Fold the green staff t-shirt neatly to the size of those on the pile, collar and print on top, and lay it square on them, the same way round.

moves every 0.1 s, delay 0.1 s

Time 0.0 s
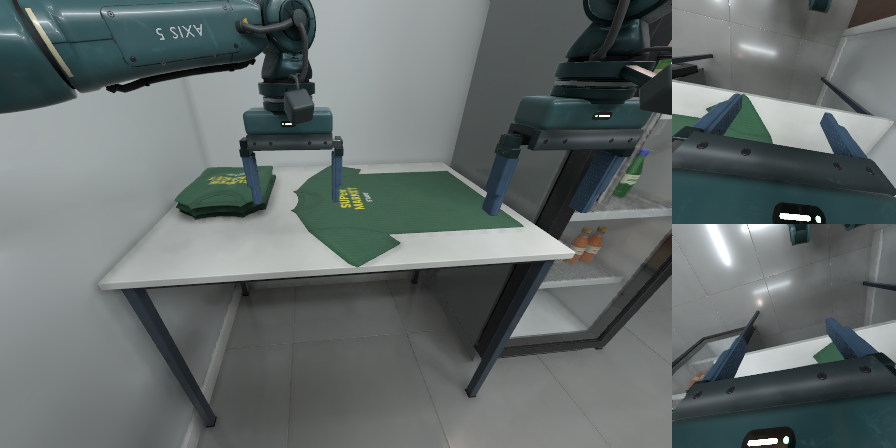C531 R565539322499600500400499494110e607489260 L486544339501600500400501494110e427502292 E496531

hold
R500498500 L500498500
R500494500e500494500 L500494500e500494500
R500488500e500487500 L500488500e500487500
R500482500e500482500 L500482500e500482500
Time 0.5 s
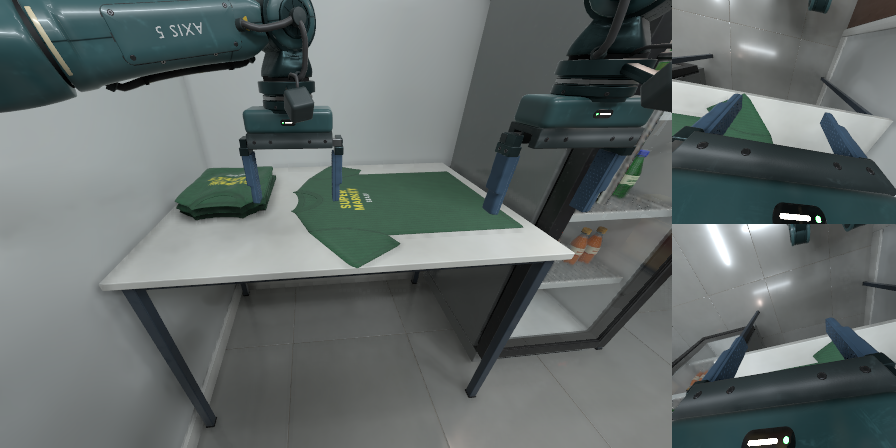C532 R565538322499600500400499494110e607490259 L486544339501600500400501494110e428502292 E496531

R500478500e500480500 L500478500e500480500
R500473500e499478500 L500473500e501477499
R500476500e499478500 L500476500e501478499
R500479500e499479500 L500479500e500479500
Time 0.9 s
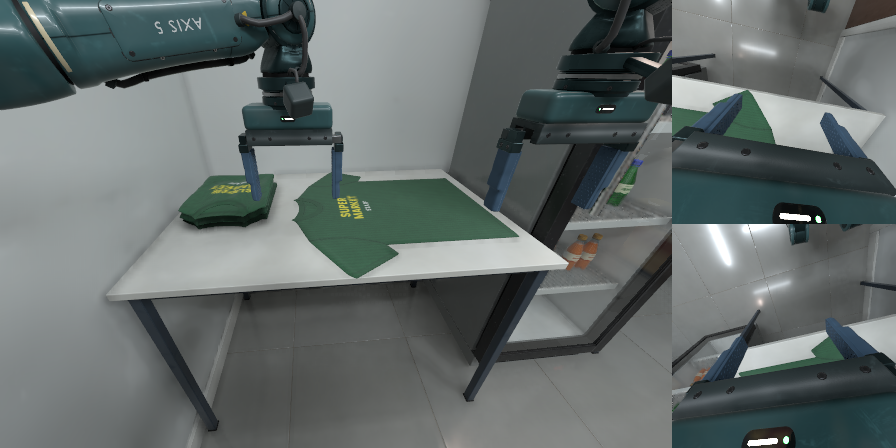C531 R565537322499600500400499494110e607490259 L486542339501600500400501494110e428502292 E496531

R500480500e500479500 L500481500e500480500
R500479500e500479500 L500479500e500479500
R500480500e500480500 L500480500e500480500
R500480500e500480500 L500479500e500480500
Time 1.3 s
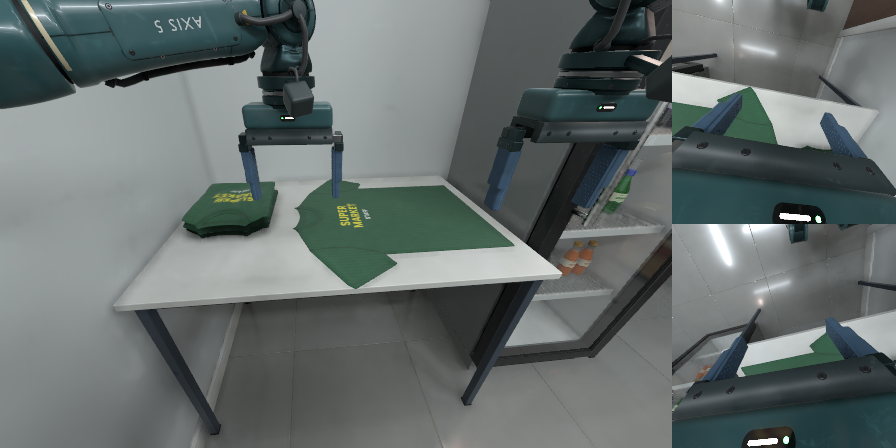C531 R565537322499600500400499494110e607490259 L486542339501600500400501494110e428502292 E496531

R500481500e500480500 L500481500e500480500
R500480500e500480500 L500480500e500480500
R500480500e500480500 L500480500e500480500
R500480500e500480500 L500480500e500480500
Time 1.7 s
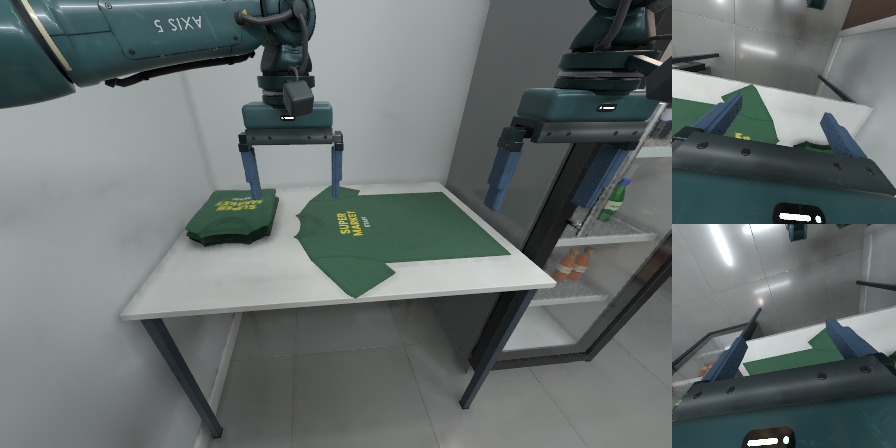C531 R565537322499600500400499494110e607490259 L486542339501600500400501494110e428502292 E496531

R500482500e500480500 L500482500e499481500
R500480500e500480500 L500480500e500480500
R500480500e500480500 L500480500e500480500
R500480500e500480500 L500480500e500480500
